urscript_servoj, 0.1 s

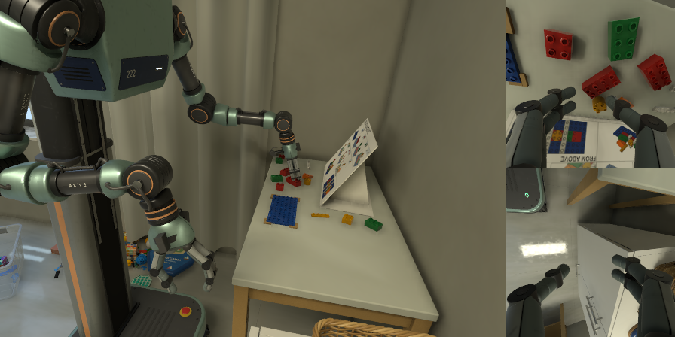R joints -30 8 130 0 -80 1, 333 -278 105, 34 -9 -93, 94 10 33, 62, tips 0 -40 146, 12 39 147, -12 39 147. L joints 6 27 82 20 -72 -84, 514 448 57, 29 13 -95, -16 98 9, 43, tips 0 31 145, 12 -29 146, -12 -29 146. Torso joints 761. Base. Camera 517 -717 569, -14 91 -40, 98 18 6
servoj([-0.5248, 0.1422, 2.2704, 0.0005, -1.3981, 0.0105]) # right
rq_move(130) # right
set_thumb([0.000, -0.040, 0.146]) # right
set_index([0.012, 0.039, 0.147]) # right
set_middle([-0.012, 0.039, 0.147]) # right
servoj([0.1112, 0.4740, 1.4347, 0.3527, -1.2573, -1.4663]) # left
rq_move(168) # left
set_thumb([0.000, 0.031, 0.145]) # left
set_index([0.012, -0.029, 0.146]) # left
set_middle([-0.012, -0.029, 0.146]) # left
set_torso([0.761])
set_base([0.000, 0.000, 0.0000])

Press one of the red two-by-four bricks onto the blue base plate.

servoj([0.1835, 0.4780, 1.3565, 0.3895, -1.3449, -1.7398]) # left
rq_move(167) # left
set_index([0.012, -0.030, 0.146]) # left
set_middle([-0.012, -0.030, 0.146]) # left
set_base([0.000, 0.000, -0.0001])
